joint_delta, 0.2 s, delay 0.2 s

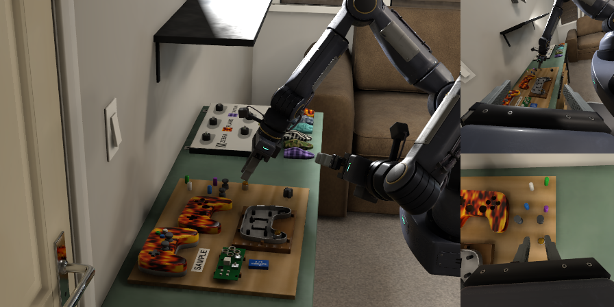R joints -3 46 6 100 106 -23 62, 577 -136 886, 46 5 -89, 10 -99 0, 30. L joints 74 7 16 107 47 97 21, 323 345 1132, 44 -86 -26, -86 -31 -40, 110. Torso joints 539. Base. Camera 358 1631 1700, 13 -91 -39, -99 -15 1

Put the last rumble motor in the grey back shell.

R513501499497496511487500 B500500500
